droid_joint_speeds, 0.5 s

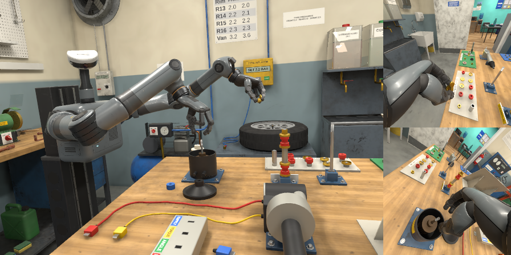R joints 78 52 -41 91 -122 99 -126, 608 -96 182, -1 0 -100, 99 -17 -1, 36, tips 17 20 124, 26 73 125, 6 73 124, -13 40 67. L joints 86 42 -35 50 -128 73 -115, 800 150 267, 34 -46 -82, -81 -59 0, 9, tips 17 -32 124, 25 -59 125, 6 -55 124, -14 -43 56. Torso joints 573. Base. Camera 901 -1045 374, -32 93 -18, 95 31 -7

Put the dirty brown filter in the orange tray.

[0.00, -0.03, -0.02, -0.03, -0.01, -0.02, 0.00, 0.62, 0.000, 0.000, 0.000, 0.000, 0.000, 0.000, 0.000, 0.000, 0.000, 0.000, 0.000, 0.000, 0.00, 0.00, 0.00, 0.00, 0.00, 0.00, 0.00, 1.00, 0.000, 0.000, 0.000, 0.000, 0.000, 0.000, 0.000, 0.000, 0.000, 0.000, 0.000, 0.000, -0.001, 0.000, 0.000, 0.000]
